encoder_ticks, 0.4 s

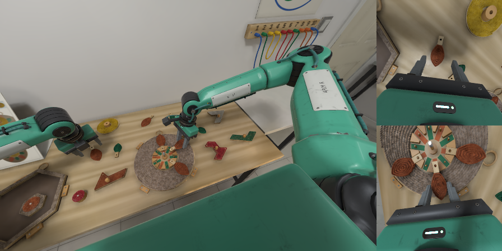R joints 102 41 -114 122 -84 59 -31, 451 -105 848, -8 24 -97, 95 31 0, 39. L joints 90 57 -98 119 72 -83 -89, 540 284 865, 21 11 -97, 46 -89 0, 66. Torso joints 554. Base. Camera 129 -25 1343, 62 -22 -75, -33 -94 0
3204,2510,750,3436,1097,2717,1690,39,3075,2702,937,3406,2872,1099,1036,66,554,0,0,2048

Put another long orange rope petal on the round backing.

3202,2509,749,3434,1096,2716,1690,37,3056,2715,929,3405,2849,1128,999,66,554,0,0,2048
